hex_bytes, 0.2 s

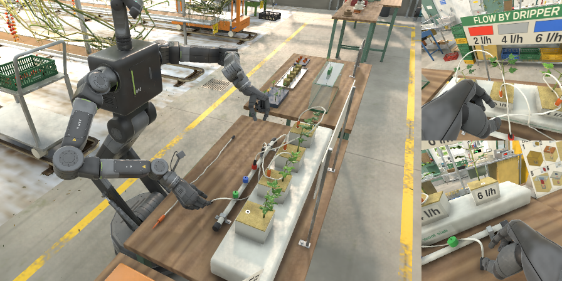R -28 868 887, 66 68 31, 39 4 -92, 11, tips 15 29 124, 15 65 125, 7 44 74, -10 40 66, -22 39 60. L 194 654 1141, 3 88 -47, -100 0 -6, 11, tips 15 -28 125, 15 -65 126, 6 -44 74, -10 -41 66, -21 -39 60. Base. Camera 917, -1 56 83, 100 1 0

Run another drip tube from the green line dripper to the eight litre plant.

7988207EB800800800E36800800800800800800800800800800800800800800800800800800800800800E18800800800800800800800800800800800800800800800800800800
